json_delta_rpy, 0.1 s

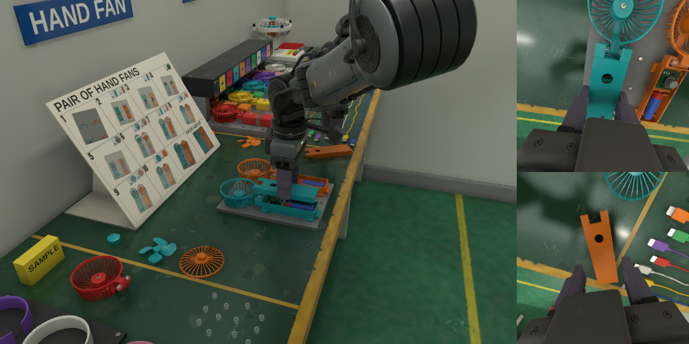R 83 -270 62, 0 0 -100, 51 -86 0, 55. L 116 45 73, 1 0 -100, -1 -100 0, 40. Base. Camera -68 736 524, 29 -81 -50, -94 -33 -2

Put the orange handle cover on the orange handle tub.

{"right": {"position": {"x": -0.1, "y": -0.2, "z": -7.5}}, "left": {"position": {"x": -1.2, "y": -2.4, "z": -4.5}, "grip": 0.33}}
